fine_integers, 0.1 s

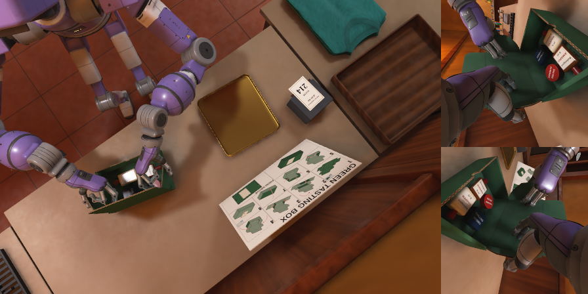R 625 -124 163, 75 -22 -62, 28 96 0, 60, tips 15 8 124, 24 83 126, 6 83 125, -10 40 66. L 629 80 162, 76 21 -62, -26 97 0, 57, tips 16 -11 124, 24 -83 125, 6 -84 126, -10 -40 67. Base. Camera 747 243 1179, -14 6 -99, 38 92 0
62517,-12408,16338,3232,22261,-1566,6035,1489,789,12371,2369,8335,12565,632,8312,12521,-1013,4034,6586,62864,8030,16219,-2907,22260,1464,5732,1579,-1131,12423,2379,-8329,12518,596,-8396,12563,-987,-3985,6658,0,0,0

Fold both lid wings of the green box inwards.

62135,-12570,16355,3083,22141,-1479,5373,1474,971,12472,2369,7839,12565,632,7798,12521,-1012,3991,6606,62484,8117,16173,-2770,22237,1367,5317,1486,-1053,12446,2378,-7806,12518,596,-7899,12563,-987,-3977,6639,2,-7,-1
